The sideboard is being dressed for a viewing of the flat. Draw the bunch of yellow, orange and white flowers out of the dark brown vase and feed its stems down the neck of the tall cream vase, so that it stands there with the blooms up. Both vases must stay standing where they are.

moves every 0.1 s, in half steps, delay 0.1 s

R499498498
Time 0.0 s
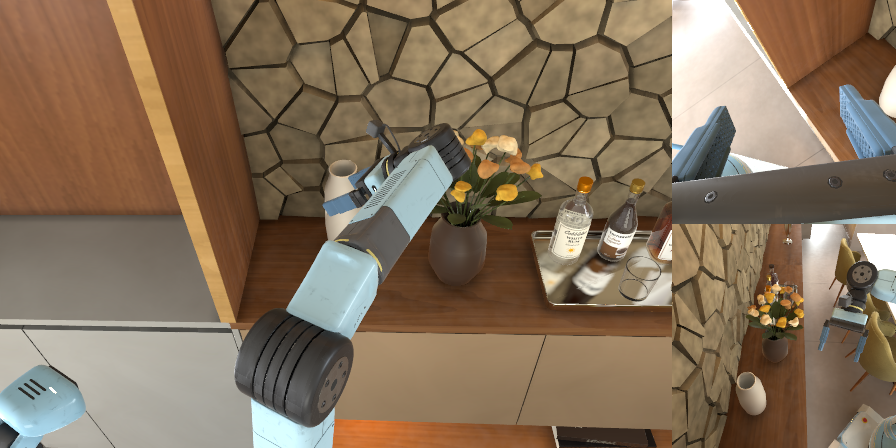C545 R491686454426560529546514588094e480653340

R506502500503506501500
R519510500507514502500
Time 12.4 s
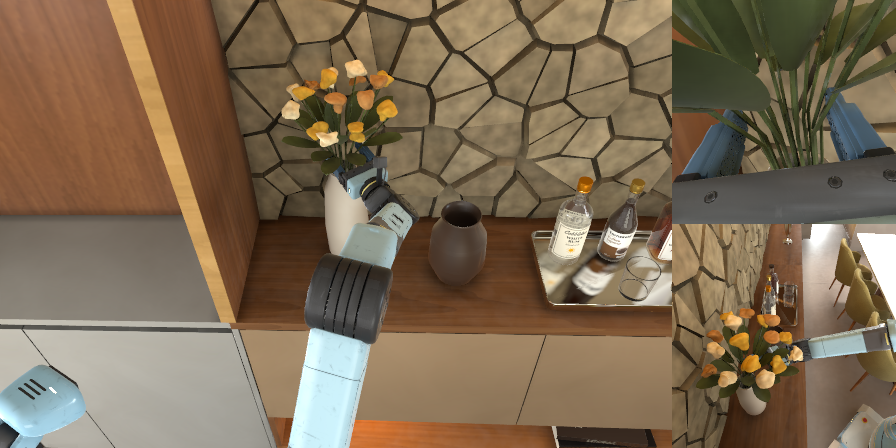C545 R491710523452481586587494548070e496668378

R499496498500500500524
hold
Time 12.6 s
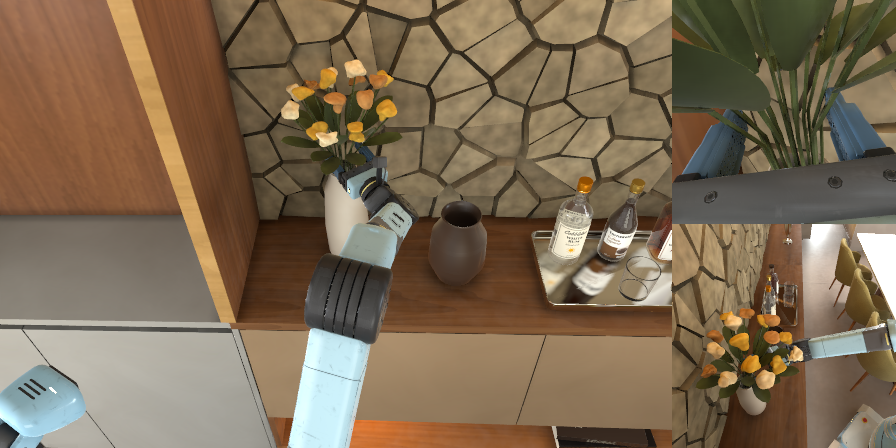C545 R491710523452481586587494548070e496668378

hold
hold
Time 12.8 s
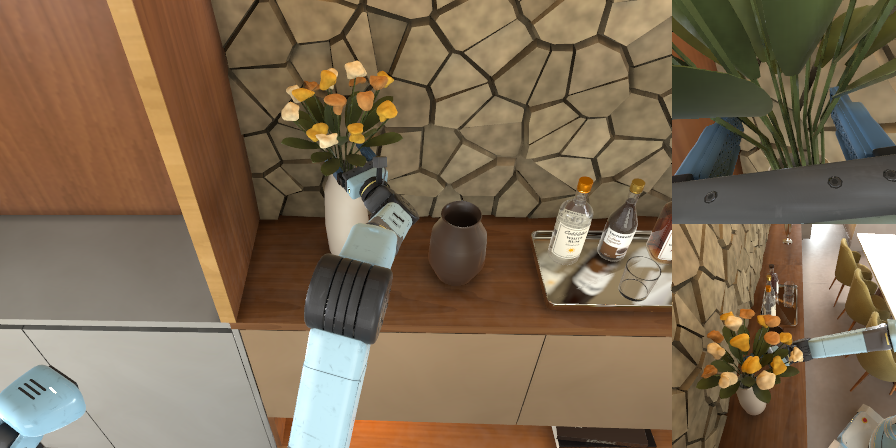C545 R491710523452481586587494548082e496668378

hold
hold
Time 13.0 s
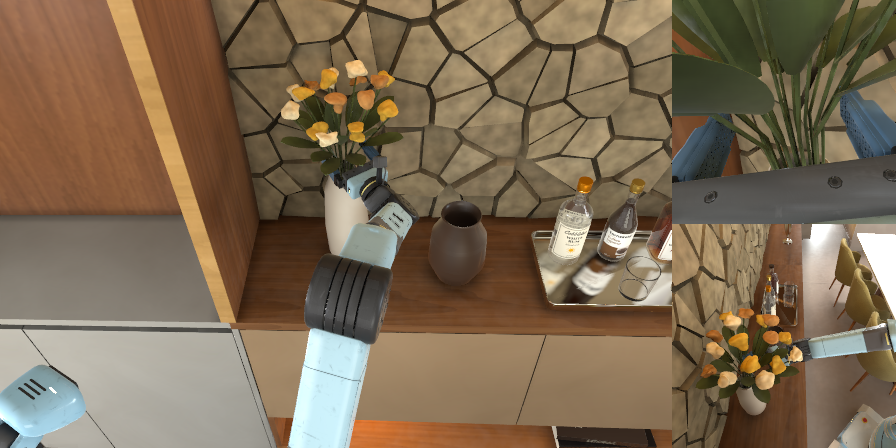C545 R491710523452481586587494548094e496668378

R499498498
R507504485
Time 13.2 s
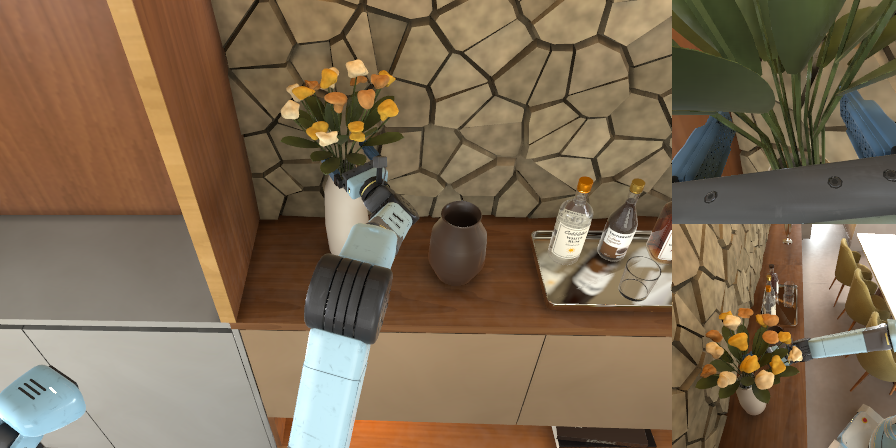C545 R491710523452481586587495548094e496668378

R516510469
R525514451
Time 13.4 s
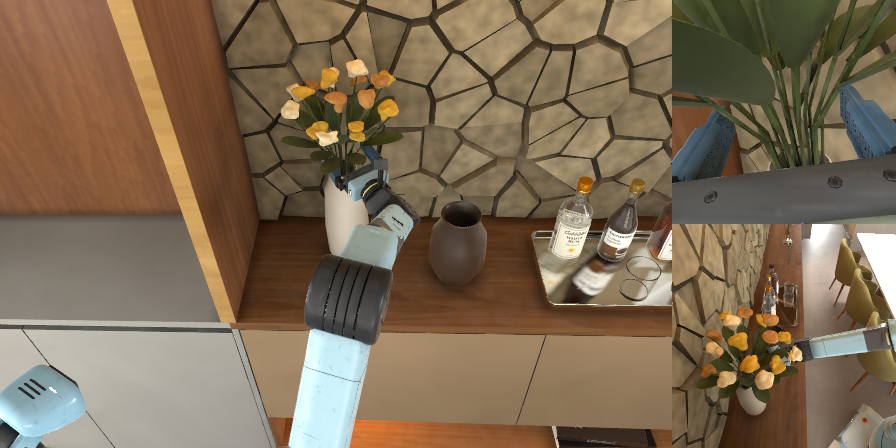C545 R492711521452481586588495548094e496668377

R529516440
R538514429
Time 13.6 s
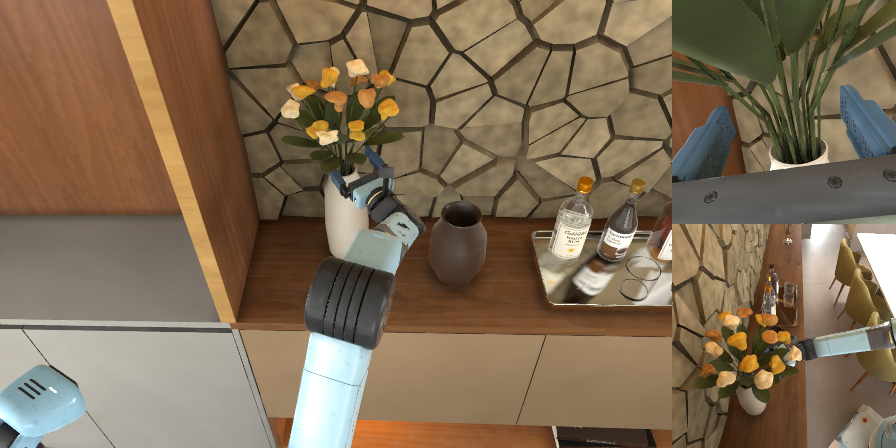C545 R495713516452481586588495548094e496667375

R540514424
R543510420e497484463
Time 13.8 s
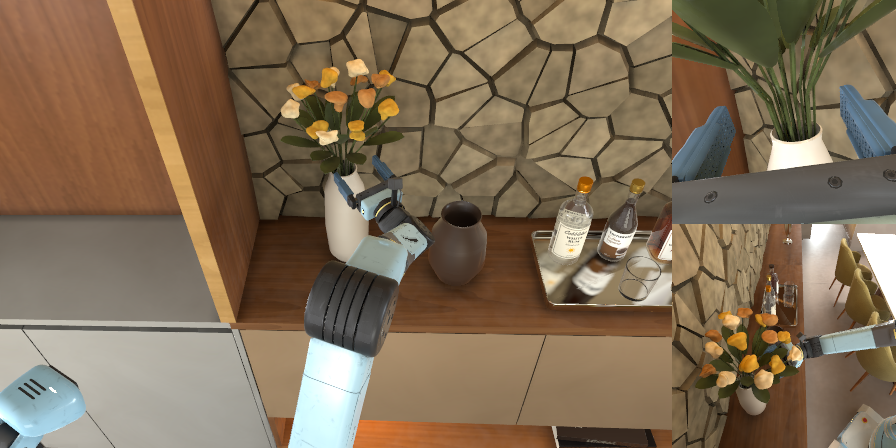C545 R500715508452481586588495548094e497665371

R540504422
R532498435
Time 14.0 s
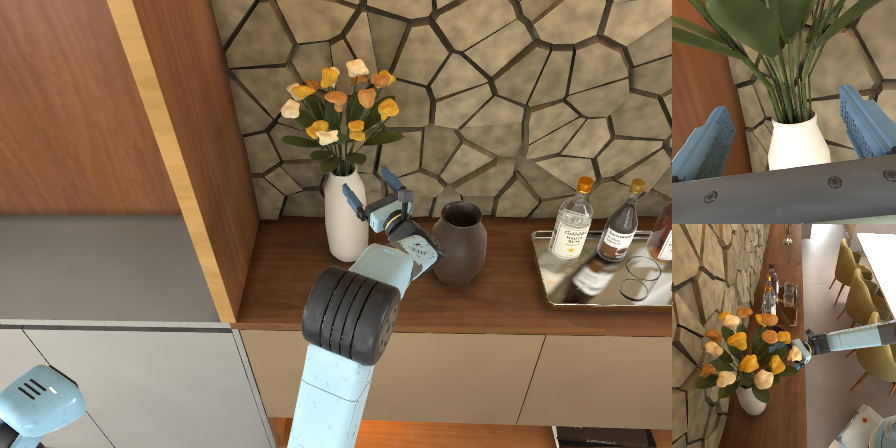C545 R504716499452481586588495548094e497663367

R523496453
R513496476
